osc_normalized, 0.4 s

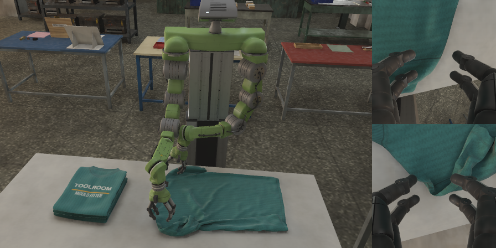R 591 -252 67, 18 10 -98, 30 94 15, 49, tips 18 -33 147, 18 33 147, -18 33 146, -18 -33 146. L 245 -212 67, -4 -30 -95, -11 -95 31, 55, tips 18 35 147, 18 -36 146, -18 -35 146, -18 35 147. Base. Camera 1594 -169 1160, -86 2 -51, 1 100 1

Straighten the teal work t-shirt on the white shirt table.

[0.001, 0.000, 0.014, 0.000, 0.000, 0.000, 0.26, 0.000, 0.019, 0.000, 0.000, -0.016, 0.000, 0.000, -0.016, 0.000, 0.000, 0.016, 0.000, 0.011, 0.063, 0.011, 0.008, 0.001, 0.014, 0.18, 0.000, -0.019, 0.004, 0.000, 0.016, 0.000, 0.000, 0.016, 0.000, 0.000, -0.017, 0.000, 0.000, 0.000, 0.000]
